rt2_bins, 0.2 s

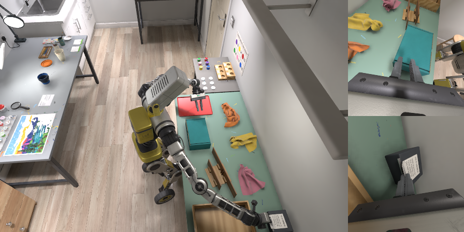R 403 -798 99, 72 -26 -64, 60 -22 77, 0. L 408 54 163, -15 -75 -64, -98 19 0, 20. Base. Camera -201 -842 1458, 24 56 -79, 91 -41 -1

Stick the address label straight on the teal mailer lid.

0 129 128 147 128 128 128 254 128 128 128 128 128 128 209 128 128 128
